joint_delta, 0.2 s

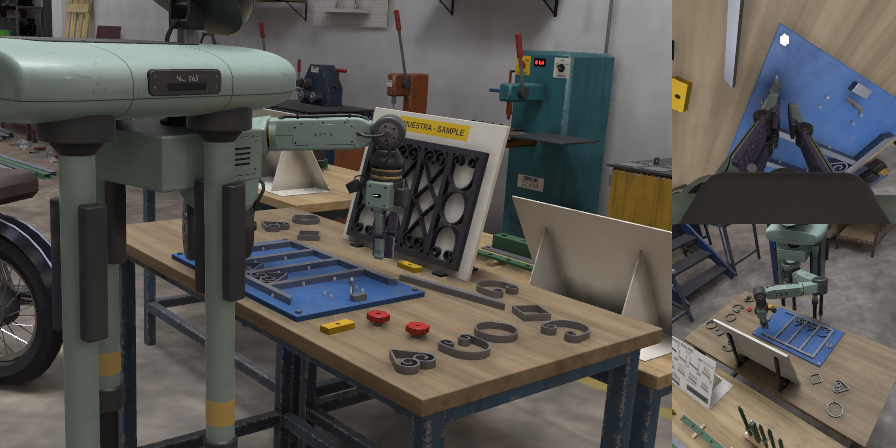R joints -55 104 79 111 -108 -95 19, 669 -24 926, -1 0 -100, -97 -22 1, 10. Torso joints 619. Base. Camera -737 -1017 1359, 76 61 -22, 63 -78 4

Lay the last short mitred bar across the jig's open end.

R600498522417520501561500
